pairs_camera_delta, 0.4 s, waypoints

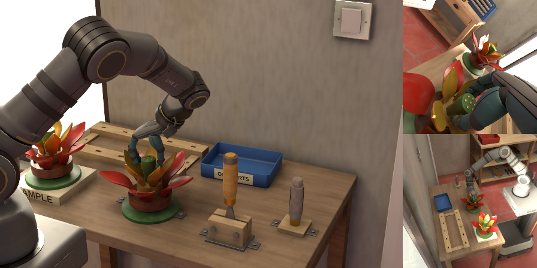R -119 63 1425, 1 90 44, -89 -19 41, 42, tips 13 12 105, 18 67 105, 4 66 105. Base. Camera 1592, -1 -90 -43

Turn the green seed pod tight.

position x=+1 y=+2 z=-1 rotation rx=-1.4 ry=-53.5 rz=-26.0 thumb thumb_x=+0 thumb_y=+0 thumb_z=+0 index index_x=+0 index_y=+0 index_z=+0 middle middle_x=+0 middle_y=+0 middle_z=+0 | base forward=+0 left=+0 turn_left=+0.0
